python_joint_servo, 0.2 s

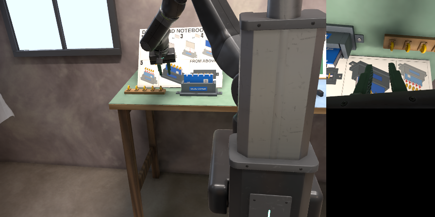R joints -45 51 79 -30 34 58, 596 373 109, 43 3 -90, -16 99 -4, 28. Torso joints 464. Base. Camera -708 87 551, 88 21 -42, 20 -98 -7
arm.servo_j([-0.791, 0.888, 1.373, -0.525, 0.602, 1.016])
arm.gripper.move(0.028)
torso.move(0.464)
base.move(0.000, 0.000, 0.000)

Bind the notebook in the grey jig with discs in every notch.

arm.servo_j([-0.821, 0.955, 1.358, -0.664, 0.584, 1.315])
arm.gripper.move(0.029)
